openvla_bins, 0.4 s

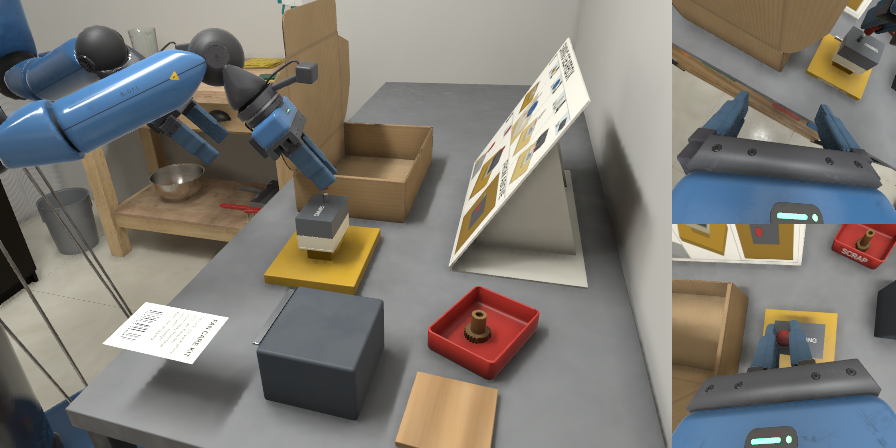R -17 -73 771, 65 68 34, -5 49 -87, 19. L -212 -139 893, 71 60 36, 3 48 -88, 94. Base. Camera 447, -6 -87 -48

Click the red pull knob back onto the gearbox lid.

130 136 133 126 128 129 1 128 128 128 128 128 128 255 128 128 128
